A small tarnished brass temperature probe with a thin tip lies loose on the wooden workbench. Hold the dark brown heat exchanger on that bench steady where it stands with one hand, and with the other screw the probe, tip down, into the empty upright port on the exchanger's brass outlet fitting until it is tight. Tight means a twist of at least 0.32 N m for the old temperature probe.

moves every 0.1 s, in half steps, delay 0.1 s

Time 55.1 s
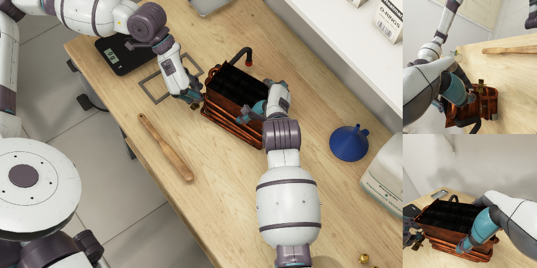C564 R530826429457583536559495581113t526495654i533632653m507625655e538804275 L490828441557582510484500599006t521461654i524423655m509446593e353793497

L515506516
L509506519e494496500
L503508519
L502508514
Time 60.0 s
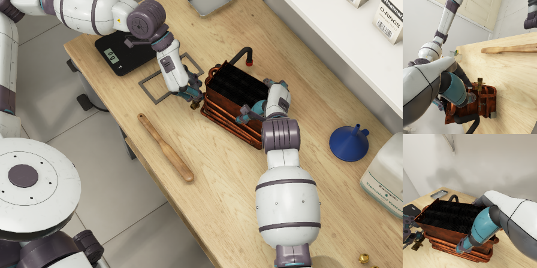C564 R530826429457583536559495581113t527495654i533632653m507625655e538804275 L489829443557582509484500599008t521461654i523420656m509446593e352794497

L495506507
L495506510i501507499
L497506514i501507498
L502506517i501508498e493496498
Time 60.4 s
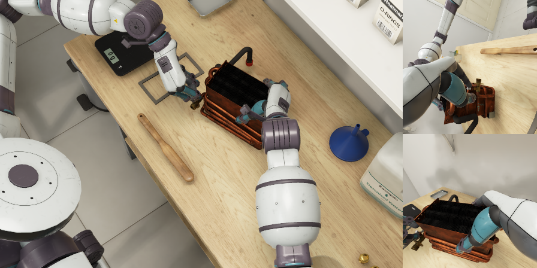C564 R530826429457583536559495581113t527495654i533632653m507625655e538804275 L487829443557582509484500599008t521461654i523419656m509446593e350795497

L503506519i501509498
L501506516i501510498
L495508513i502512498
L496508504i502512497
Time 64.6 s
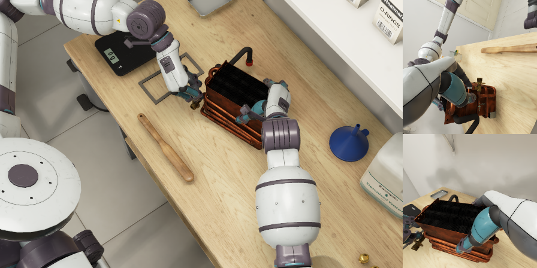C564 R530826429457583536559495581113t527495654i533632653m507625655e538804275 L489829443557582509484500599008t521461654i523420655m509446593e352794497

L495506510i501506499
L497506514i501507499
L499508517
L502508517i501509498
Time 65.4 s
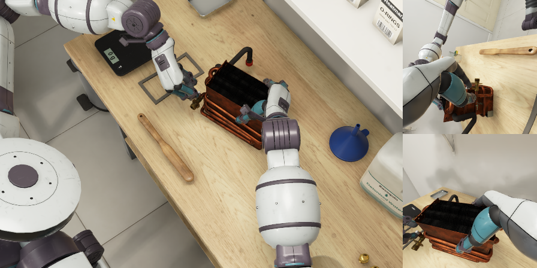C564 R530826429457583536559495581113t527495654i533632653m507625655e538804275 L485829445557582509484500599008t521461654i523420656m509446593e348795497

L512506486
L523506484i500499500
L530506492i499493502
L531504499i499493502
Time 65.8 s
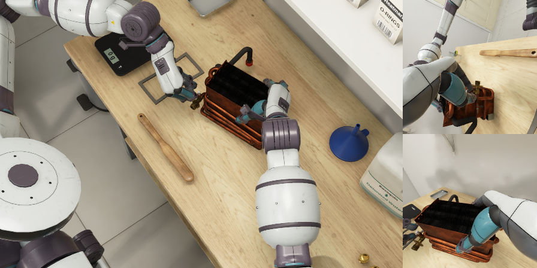C564 R530826429457583536559495581113t527495654i533632653m507625655e538804275 L486829441557582510484500599003t521461654i525431653m509446593e350794497

L527504508i499495501
L521504514
L510506517e497498500
L503508519e489498499
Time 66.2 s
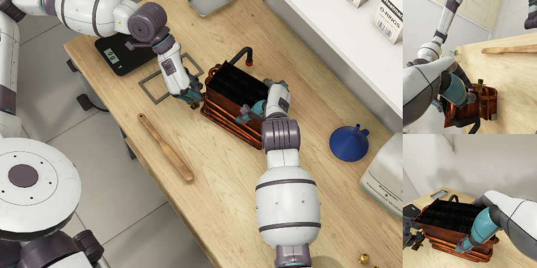C564 R530826429457583536559495581113t527495654i533632653m507625655e538804275 L490829441557582509484500599007t521461654i524422655m509446593e354794497

L499510514i500503500
L498510510i501506499
L497508508
L495506507i501505499
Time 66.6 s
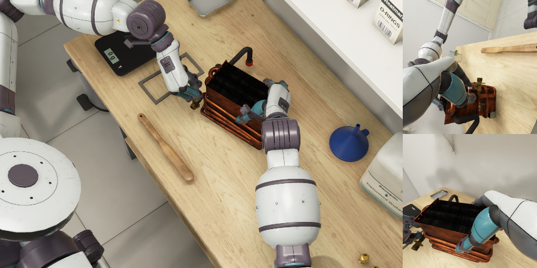C564 R530826429457583536559495581113t527495654i533632653m507625655e538804275 L489829443557582509484500599008t521461654i523420656m509446593e352794497

L495506510i501506499
L497506514i501507499
L501506516i501508498
L502508517
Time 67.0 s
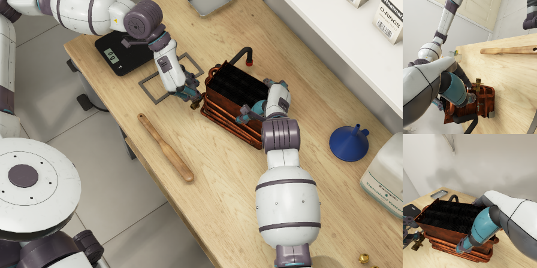C564 R530826429457583536559495581113t527495654i533632653m507625655e538804275 L487829444557582509484500599009t521461654i523419656m509446593e350794497

L499508517i502510497
L495508513i502512497
L496506504i502512497
L499506493
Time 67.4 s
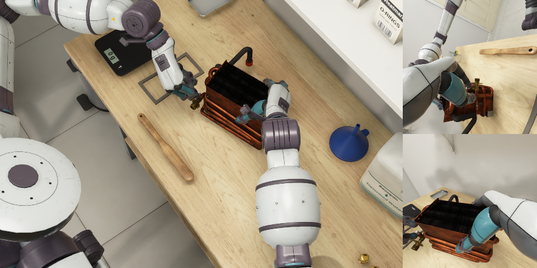C564 R530826429457583536559495581113t527495654i533632653m507625655e538804275 L485829445557582509484500599008t521461654i523420655m509446593e348795497

L511506485i501509498
L524506481i499497501
L532506490i499493502
L531506501
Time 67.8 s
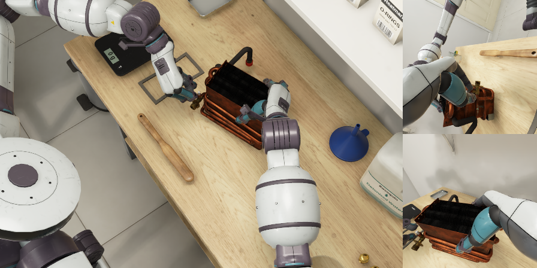C564 R530826429457583536559495581113t527495654i533632653m507625655e538804275 L486829441557582510484500599003t521461654i525430653m509446593e350794497

L521506505
Li500498500
hold
hold
L511504509
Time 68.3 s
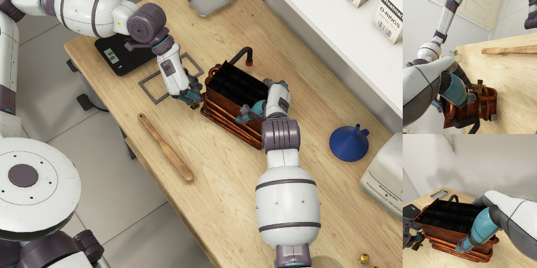C564 R530826429457583536559495581113t527495654i533632653m507625655e538804275 L489829441557582510484500599006t521461654i524423655m509446593e353793497

L515504513
L510506517
L505508520
L501508516i499504500
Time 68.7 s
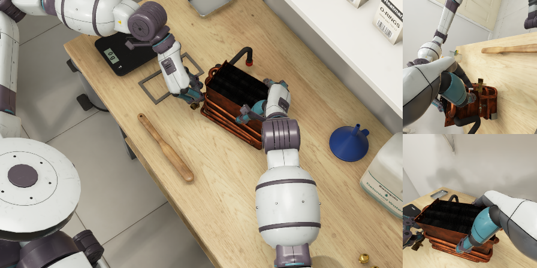C564 R530826429457583536559495581113t527495654i533632653m507625655e538804275 L490829442557582509484500599008t521461654i524420655m509446593e353794497

L500508508i500507499
L498508507i500508499
L498508507
L495508510i501507499e487496498
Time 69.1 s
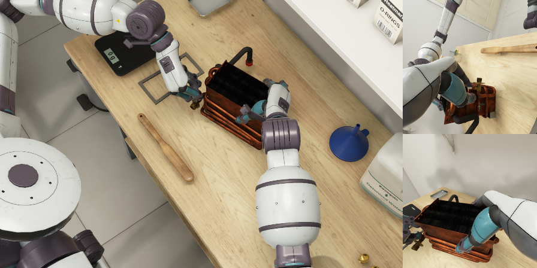C564 R530826429457583536559495581113t527495654i533632653m507625655e538804275 L488829443557582509484500599008t521461654i523420656m509446593e352795497

L497506514i501508498
L499506517i501509498
L502508517i501510497
L499508517i502512497
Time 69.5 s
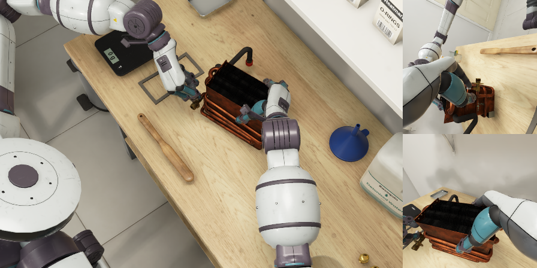C564 R530826429457583536559495581113t527495654i533632653m507625655e538804275 L487829444557582509484500599009t521461654i523418656m509446593e350794497

L495508513i502513496
L496508504i502513497
L499508493i502513497
L511506485
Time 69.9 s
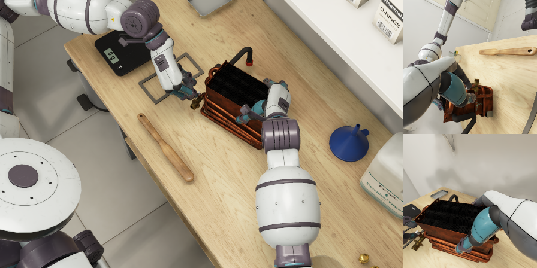C564 R530826429457583536559495581113t527495654i533632653m507625655e538804275 L485829444557582509484500599007t521461654i524423655m509446593e348795497

L522506483i499497501
L532506490i499492502
L531506501i499492502
L527506508
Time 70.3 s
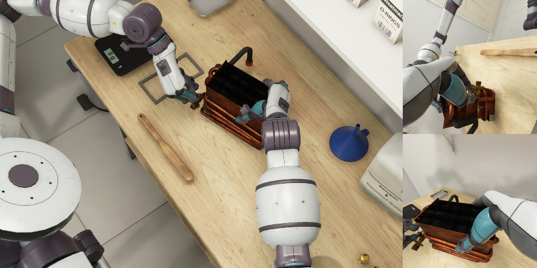C564 R530826429457583536559495581113t527495654i533632653m507625655e538804275 L487829441557582510483500599004t521461654i524428654m509446593e351794497

L521504514
L512504519
L506506522i499500500
L502506517i499503499
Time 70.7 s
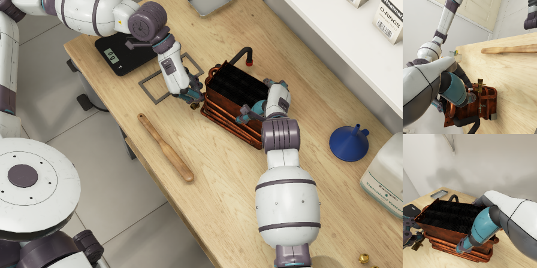C564 R530826429457583536559495581113t527495654i533632653m507625655e538805275 L489829442556582509484500599008t521461654i524420656m509446593e353794497

L501506510
L498506507i500508498
L498506507i500506499
L497506511i500507498
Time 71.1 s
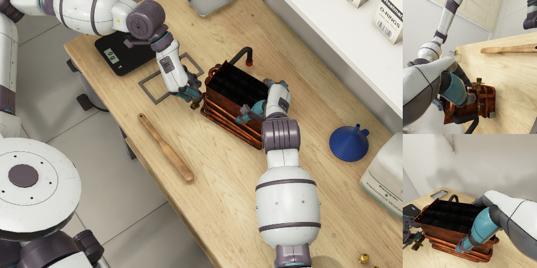C564 R530826429457583536559495581113t527495654i533632653m507625655e538804275 L488829443557582509484500599008t521461654i523420655m509446593e352794497

L497506514
L501506516i501509498
L502506517i501510498
L498506515i501512498
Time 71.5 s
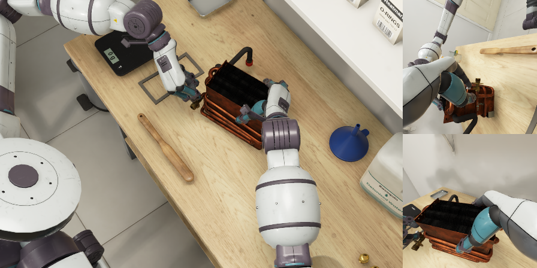C564 R530826429457583536559495581113t527495654i533632653m507625655e538804275 L487829444557582509484500599009t521461654i523418656m509446593e350795497

L494506514i502513497
L494506503i502514497e487496498
L499506493i502513496e494488497
L511506485i501510497e507490499
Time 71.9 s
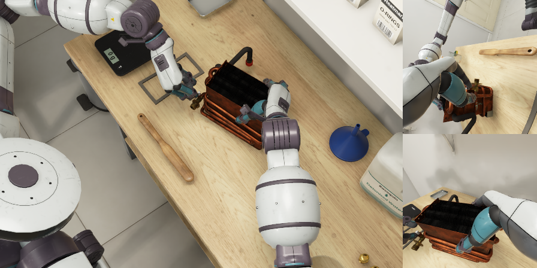C564 R530826429457583536559495581113t527495654i533632653m507625655e538805275 L485829444557582509484500599007t521461654i523423655m509446593e348795497

L523506484i499497501
L530506492i499492502
L530506500i499492502
L522506504
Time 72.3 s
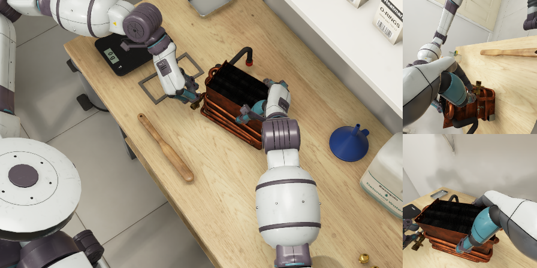C564 R530826429457583536559495581113t527495654i533632653m507625655e538804275 L487829441557582510483500599004t521461654i524428654m509446593e351793497

hold
hold
hold
L511504509
L515504513
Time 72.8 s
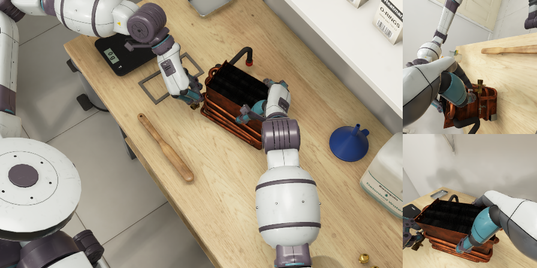C564 R530826429457583536559495581113t527495654i533632653m507625655e538804275 L489829441557582510484500599006t521461654i524423655m509446593e353793497

L510506517
L505508520
L501510516
L498510510i500506499
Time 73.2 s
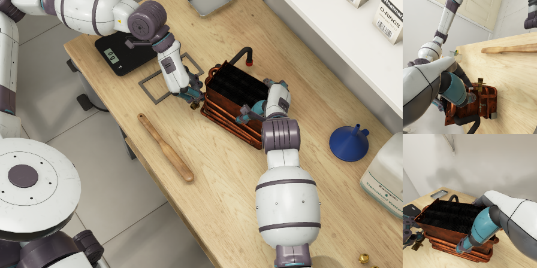C564 R530826429457583536559495581113t527495654i533632653m507625655e538805275 L489829443557582509484500599009t521461654i523418656m509446593e353794497

L498508507i500507499
L498506507i500506499
L497506511i501507499
L497506514i501507498
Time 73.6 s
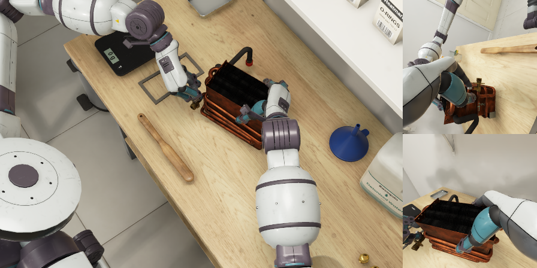C564 R530826429457583536559495581113t527495654i533632653m507625655e538804275 L488829443557582509484500599008t521461654i523420656m509446593e351794497

L498506515i501509498
L502506517i501510497
L499506517i502512497
L495506513
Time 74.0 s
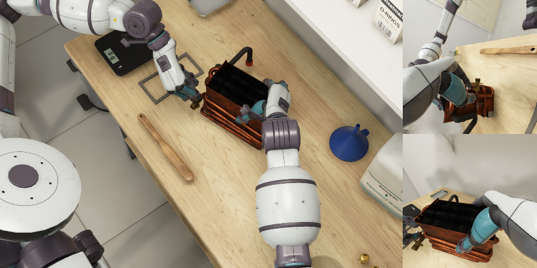C564 R530826429457583536559495581113t527495654i533632653m507625655e538804275 L486829444557582509484500599009t521461654i523418656m509446593e349795497

L494506503i502513497
L499506493i502513497
L511506485
L524506481i499496501e520482498
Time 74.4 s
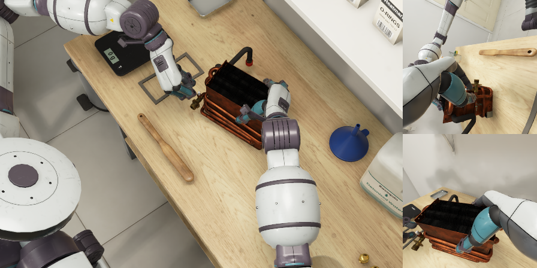C564 R530826429457583536559495581113t527495654i533632653m507625655e538805275 L484829444557582509484500599004t521461654i524428654m509446593e348795497

L532504490i499492502e526482498
L531504501i499492502e524492500
L521506505
hold
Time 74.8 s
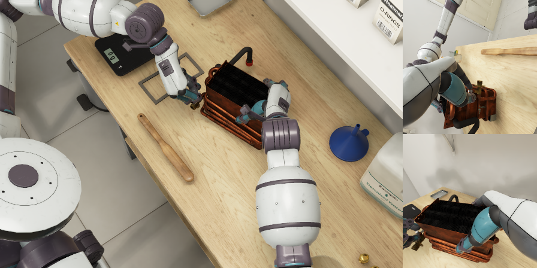C564 R530826429457583536559495581113t527495654i533632653m507625655e538805275 L489829441557582510484500599006t521461654i524425655m509446593e352793496

hold
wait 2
Lt500505501i499492502
Lt500521503i498475503
Lt500538501i498460500
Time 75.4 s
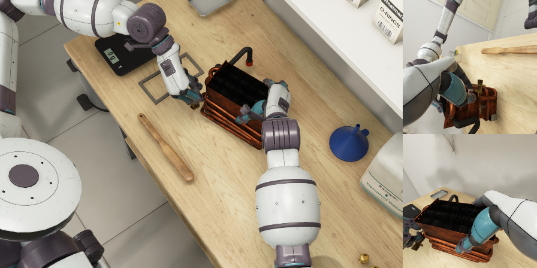C564 R530826429457583536559495581113t527495654i533632653m507625655e538805275 L489829441557582510484500599008t521462654i524421655m509446593e353793497

Lt500542498i499461497
Lt500533495i500472495
hold
hold
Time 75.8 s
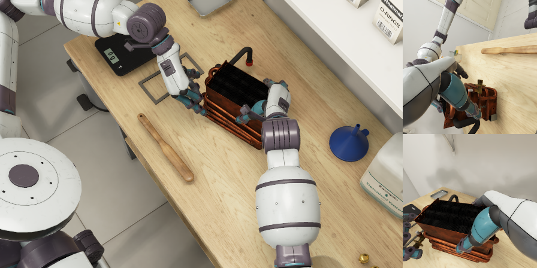C564 R530826429457583536559495581113t527495654i533632653m507625655e538805275 L489829441557582510484500599076t521507654i522375654m509446593e353793497

hold
hold
L507504505500500503500t500491502i500503501
L508504503498498504500t500488502i499506502
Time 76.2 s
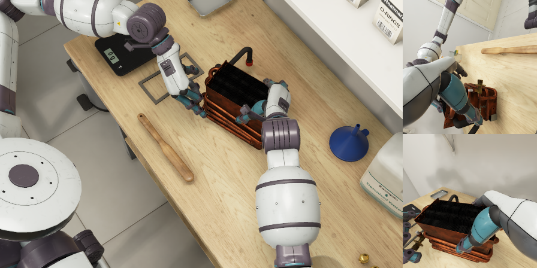C564 R530826429457583536559495581113t527495654i533632653m507625655e538805275 L489829441557582510484500599085t521514652i522371653m509446593e353793497

L510504505498498504500t500486501i499509501
L510504505500498506500t500488500i500510500
L508504503500498506500t500490500i500510500
L508504503498500504500t500490500i500510500
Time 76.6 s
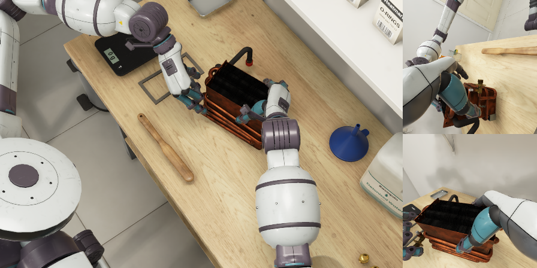C564 R530826429457583536559495581113t527495654i533632653m507625655e538805275 L490829441554584510482500598062t521497653i521384655m509446593e354792496

L507504505498500504500t500491497i500510500
L507504505500498506500t501490490i500511495
L508504503500498506500t502489484i501510490
L510504505497498506500t502491484i502510485
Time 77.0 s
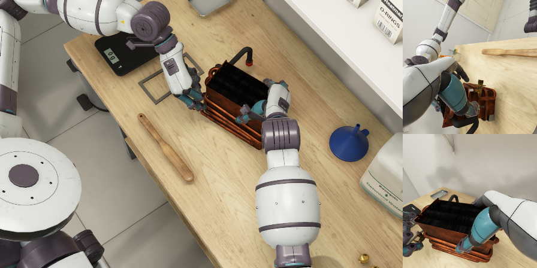C564 R530826429457583536559495581113t527495654i533632653m507625655e538805275 L490829441551585510481499598041t522483647i521398652m509446593e356791496

L510506505497498506500t502493489i503509485
Lt501493495i503509491
L508504503500500506500t500491498i502509496
L508504503500498506500t500491500i501510500
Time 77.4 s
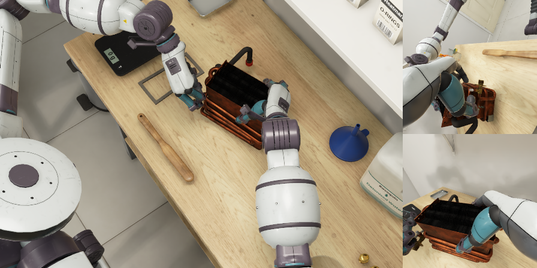C564 R530826429457583536559495581113t527495654i533632653m507625655e538805275 L490829441549587509480500598024t524473633i525411635m509446593e357790496

L508504503500498506500t500494500i501510500
L507504505498498504500t500496500i500505500
L508504506498500504500t500495500i501504500
L510506505498500504500t500501499i501504498m500500498
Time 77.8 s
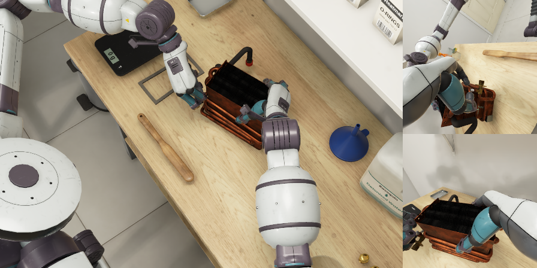C564 R530826429457583536559495581113t527495654i533632653m507625655e538805275 L490829441546588510479500598011t524465633i526421635m509446593e359789496

L508506503498498507500t500504500i500501500m500500499
L508504503t500501500
L508504503498498504500t500497500m500500501
L508504503500498506500t500495500
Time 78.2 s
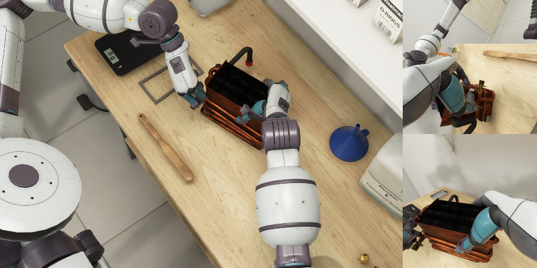C564 R530826429457583536559495581113t527495654i533632653m507625655e538805275 L491829441543590509479500598012t524466633i526423635m509446592e360788496

L508504503500498506500t500496499i500504499m500500499
L508504503498500504500t501491497i502510496m500500496
L508506506497500506500t500501500i500501500m499500500
L508506506t499501501i499496501m500500502
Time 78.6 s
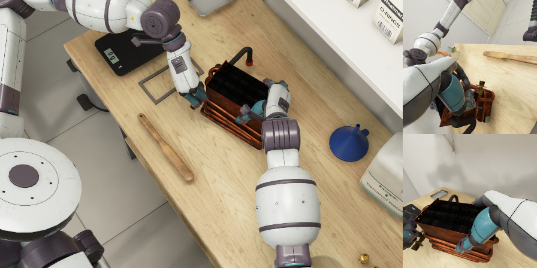C564 R530826429457583536559495581113t527495654i533632653m507625655e538805275 L491829440540591509478500598000t525458632i527429633m509446590e362787495

L510504505500498506500t499503502
L508504503500498506500
L508508503
L507514505
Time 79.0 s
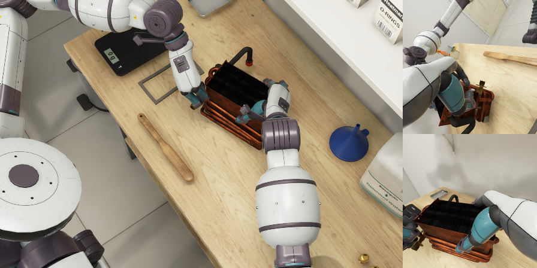C564 R530826429457583536559495581113t527495654i533632653m507625655e538805275 L491829441537593509477500597006t524461633i526423635m509446593e364787495

L507516505
L506514503
L506514503
L507514505
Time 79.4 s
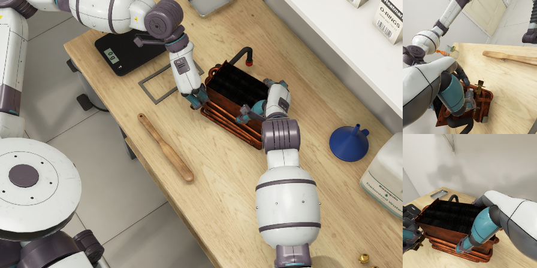C564 R530826429457583536559495581113t527495654i533632653m507625655e538805275 L491831441537593509477500597006t524461634i526423635m509446593e364787495

L507516505
L507514505
hold
L507506505
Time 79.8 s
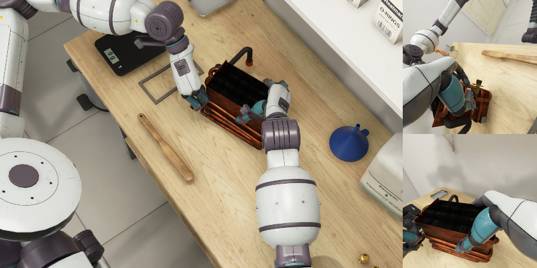C564 R530826429457583536559495581113t527495654i533632653m507625655e538805275 L491833441537593509477500597006t524461634i526423635m509446593e364788495

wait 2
L506508503
L506510503t500496500i500501501
L507510505t500493500i500505501
hold
Li501506500
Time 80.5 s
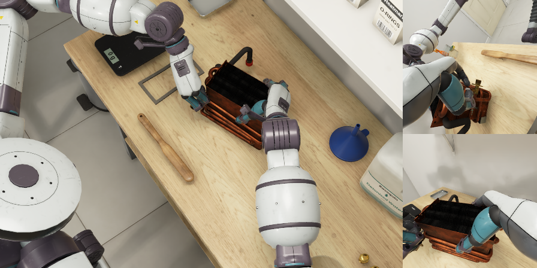C564 R530826429457583536559495581113t527495654i533632653m507625655e538805275 L491833441537593509477500597004t524459634i526423636m509446593e364788496

Lt500502499i501506499
Li501506499
Lt500500499i500501499
Lt501492497i501506496m500500498
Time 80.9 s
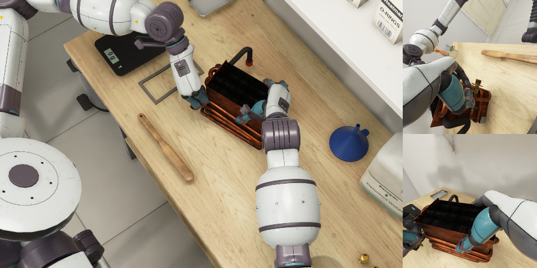C564 R530826429457583536559495581113t527495654i533632653m507625655e538805275 L491833441537593509477500597000t524457633i527430636m509446593e364789496

Lt502485493i503512492m500501496
Lt503481490i504517489
Li503518489m500500496
Li503519488m500500496
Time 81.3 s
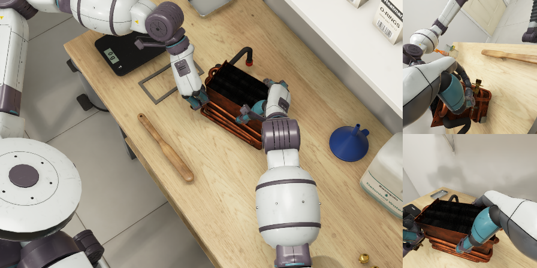C564 R530826429457583536559495581113t527495654i533632653m507625655e538805275 L491833441537593509477500597000t525455633i529430636m509446590e364788496

Lm500500496
Lm500500496
Lt503481490m500500496
hold
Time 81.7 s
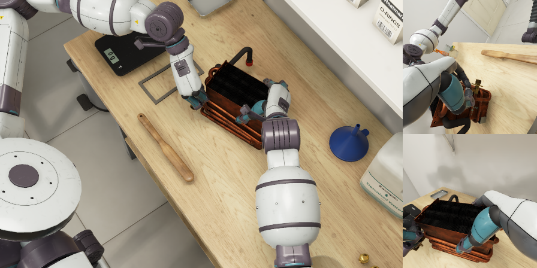C564 R530826429457583536559495581113t527495654i533632653m507625655e538805275 L491833441537593509477500597000t524455633i527430636m509446585e364789496

Lm500500496
hold
L507506505499510501500
L507506505499518501500m500498499
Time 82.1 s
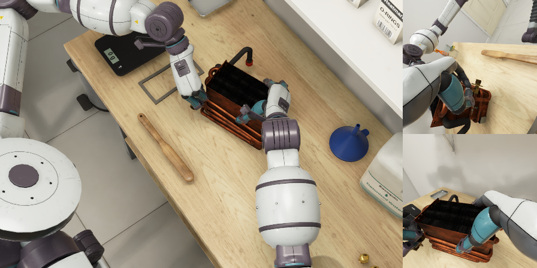C564 R530826429457583536559495581113t527495654i533632653m507625655e538805275 L491833441537593509477500597000t524455633i527430636m509446581e364789496

L508506503500522500500
L507506502500524500500e518502499
L507506502500524500500
L507506502501524501500
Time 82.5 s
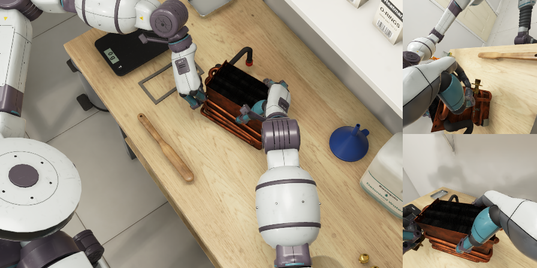C564 R530826429457583536559495581113t527495654i533632653m507625655e538805275 L491833441538592503491500600000t525455633i527430636m509444579e367790496

L506506503500524500500
L506506503499524499500
L506508503499524499500
L506508503500524497500
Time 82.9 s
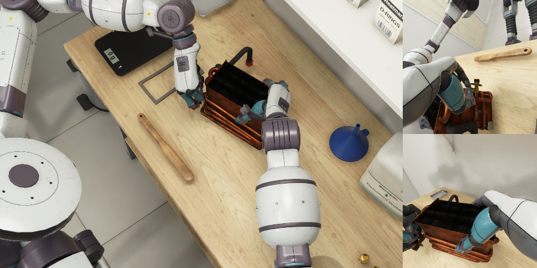C564 R530826429457583536559495581113t527495654i533632653m507625655e538805275 L491833440539592497508500600000t526455633i527430636m509444579e371792496

L506508503500524497500
L504508502500524497500
L504508502499524499500
L506508503499524499500
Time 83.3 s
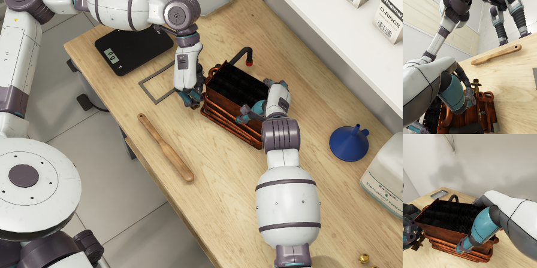C564 R530826429457583536559495581113t527495654i533632653m507625655e538805275 L491833440541591490525500597000t527455633i527430637m509444579e374794496

L506508503499524499500
L504508502499524499500
L504510502500516500500
hold
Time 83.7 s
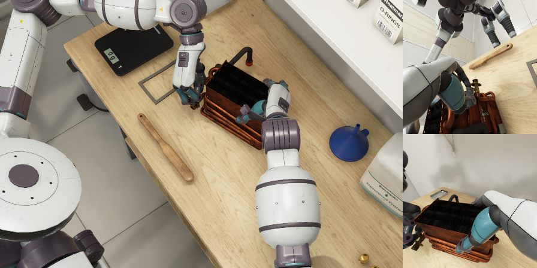C564 R530826429457583536559495581113t527495654i533632653m507625655e538805275 L491833440540590482540500592000t527455633i527430637m509444579e378796496

Lt498481489
hold
Lt498486492i503515490
L506510503500502500500t499495498i501505497
Lt500501500i499500500
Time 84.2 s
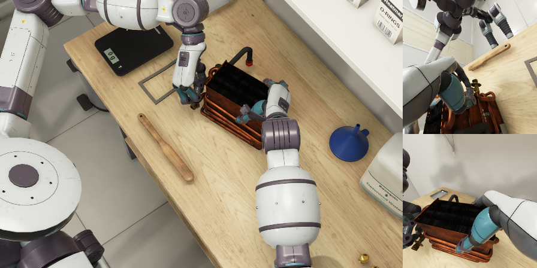C564 R530826429457583536559495581113t527495654i533632653m507625655e538805275 L491833440540590481542500591000t527456633i528430637m509444579e379796496

L506510503i497499500
Lt501501500i499498500
Lt501501500
L507506505t500503500i499496501
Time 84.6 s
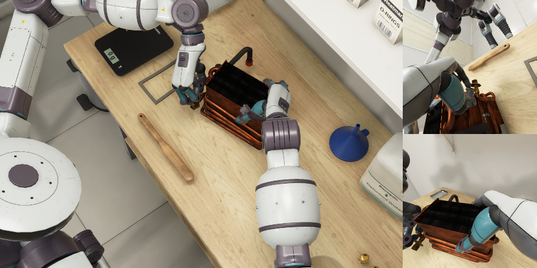C564 R530826429457583536559495581113t527495654i533632653m507625655e538805275 L491833440540590481543500590000t527457634i527429636m509444579e379796496

Lt499506500i498490500m500501504
Lt498504500m500500507
Lt498501500i499492499m500500507
L507506505499498501500m500500507
